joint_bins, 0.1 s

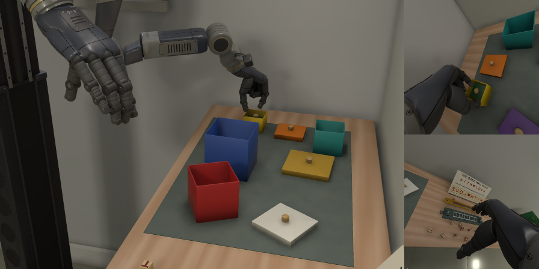R joints 59 57 -62 119 44 -98 34, 463 -239 357, 0 0 -100, 100 0 0, 96, tips 15 -12 123, 21 106 124, 4 106 125, -13 107 122, -28 104 102. L joints 20 -4 22 98 -12 -60 25, 331 481 80, 0 -2 -100, -44 -90 1, 20, tips 15 -22 124, 16 -71 125, 6 -44 75, -10 -40 66, -22 -39 59. Torso joints 750. Base. Camera 966 -708 625, -51 74 -43, 82 57 0

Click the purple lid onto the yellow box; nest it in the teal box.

128 128 128 128 128 128 128 255 128 128 128 128 128 128 128 128 128 128 128 128 128 128 128 123 115 121 136 130 133 130 56 128 128 128 128 128 128 128 128 128 128 128 128 128 128 128 128 128 128 128
